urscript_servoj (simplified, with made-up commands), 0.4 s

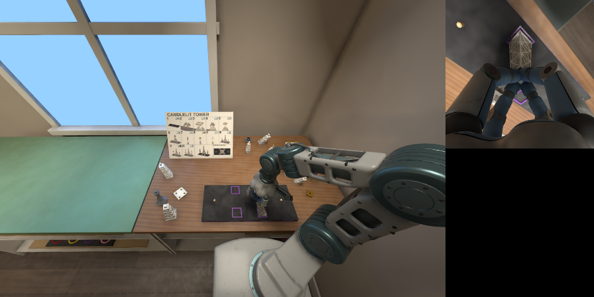R joints 57 -93 -9 142 0 46 -53, 336 -1 125, 0 1 -100, 0 100 1, 2, tips 0 -9 156, 11 0 157, 0 12 156, -9 0 157. Torso joints 579. Base. Head 0 45. Camera 21 163 754, 71 0 -71, 0 -100 0
servoj([0.9868, -1.6198, -0.1594, 2.4808, -0.0071, 0.8111, -0.9288])
rq_move(253)
set_thumb([0.000, -0.009, 0.156])
set_index([0.011, 0.000, 0.157])
set_middle([0.000, 0.012, 0.156])
set_ring([-0.009, 0.000, 0.157])
set_torso([0.579])
set_base([0.000, 0.000, 0.0000])
set_head([0.0008, 0.7879])

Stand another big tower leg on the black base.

rq_move(236)
set_thumb([0.000, -0.015, 0.157])
set_index([0.017, 0.000, 0.157])
set_middle([0.000, 0.018, 0.157])
set_ring([-0.015, 0.000, 0.158])
set_base([0.000, 0.000, 0.0002])
